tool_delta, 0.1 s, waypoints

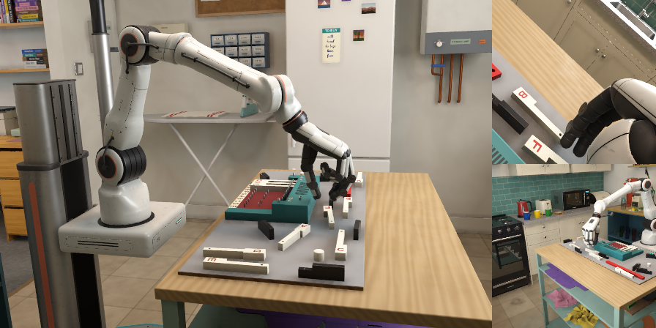R 193 350 1164, -2 100 2, 100 2 -1, 21, tips 21 46 176, 34 88 178, 9 88 177, -14 57 94, -31 56 84. Base. Camera 434, -1 22 97, 100 3 0

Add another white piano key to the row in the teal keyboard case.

R485511520498498513499t500500500m500500500l501500499 B501500500
